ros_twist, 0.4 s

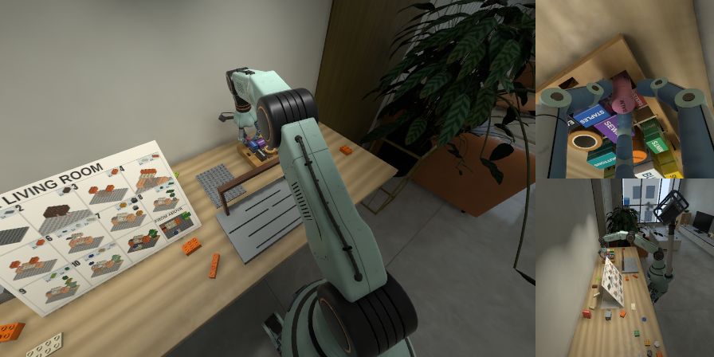R 634 -173 1018, 4 -7 -100, 48 -87 8, 31, tips 0 -24 146, 21 12 147, -20 11 146. Base. Head -36 49. Camera 35 164 1529, 53 -39 -75, -59 -80 0

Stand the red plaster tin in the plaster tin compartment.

twist: {linear: {x: -0.010, y: 0.003, z: 0.149}, angular: {x: 0.00, y: 0.00, z: 0.00}}
gripper: {position: 0.032}
thumb: {thumb_x: 0.000, thumb_y: -0.003, thumb_z: 0.000}
index: {index_x: 0.000, index_y: 0.000, index_z: 0.000}
middle: {middle_x: 0.000, middle_y: 0.000, middle_z: 0.000}
cmd_vel: {linear: {x: 0.000, y: 0.000}, angular: {z: 0.000}}
head: {pan: 0.00, tilt: 0.00}
